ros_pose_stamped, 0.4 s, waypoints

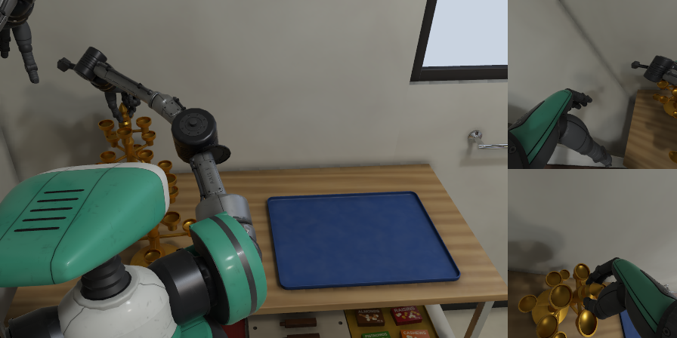R 698 -250 300, 0 -1 -100, 57 -82 1, 20, tips 14 30 124, 24 65 126, 6 65 125, -10 42 56, -22 42 51. L 479 -4 586, 11 3 -99, -95 -28 -12, 96, tips 15 12 123, 21 -106 124, 4 -106 125, -13 -107 122, -28 -104 102. Base. Camera -484 89 967, 68 -44 -58, -54 -84 1
right_pose: {position: {x: 0.6981, y: -0.2504, z: 0.3004}, orientation: {x: 0.954, y: 0.301, z: 0.000, w: 0.004}}
right_gripper: {position: 0.0198}
right_thumb: {thumb_x: 0.0141, thumb_y: 0.0301, thumb_z: 0.1238}
right_index: {index_x: 0.0238, index_y: 0.0651, index_z: 0.1261}
right_middle: {middle_x: 0.0063, middle_y: 0.0645, middle_z: 0.1250}
right_ring: {ring_x: -0.0104, ring_y: 0.0421, ring_z: 0.0564}
right_little: {little_x: -0.0218, little_y: 0.0417, little_z: 0.0510}
left_pose: {position: {x: 0.4787, y: -0.0036, z: 0.5861}, orientation: {x: -0.800, y: 0.597, z: -0.034, w: 0.047}}
left_gripper: {position: 0.0960}
left_thumb: {thumb_x: 0.0151, thumb_y: 0.0120, thumb_z: 0.1231}
left_index: {index_x: 0.0211, index_y: -0.1057, index_z: 0.1242}
left_middle: {middle_x: 0.0040, middle_y: -0.1062, middle_z: 0.1253}
left_ring: {ring_x: -0.0125, ring_y: -0.1069, ring_z: 0.1216}
left_little: {little_x: -0.0281, little_y: -0.1044, little_z: 0.1022}
base: {forward: 0.0000, left: 0.0000, turn_left: 0.000}

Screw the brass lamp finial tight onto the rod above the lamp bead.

right_pose: {position: {x: 0.6969, y: -0.2484, z: 0.3020}, orientation: {x: 0.916, y: 0.400, z: -0.004, w: 0.002}}
right_gripper: {position: 0.0062}
right_thumb: {thumb_x: 0.0147, thumb_y: 0.0325, thumb_z: 0.1234}
right_index: {index_x: 0.0238, index_y: 0.0638, index_z: 0.1251}
right_middle: {middle_x: 0.0063, middle_y: 0.0639, middle_z: 0.1245}
right_ring: {ring_x: -0.0105, ring_y: 0.0419, ring_z: 0.0568}
right_little: {little_x: -0.0215, little_y: 0.0421, little_z: 0.0506}
left_pose: {position: {x: 0.4781, y: -0.0039, z: 0.5864}, orientation: {x: -0.800, y: 0.597, z: -0.035, w: 0.047}}
base: {forward: 0.0000, left: -0.0001, turn_left: 0.000}
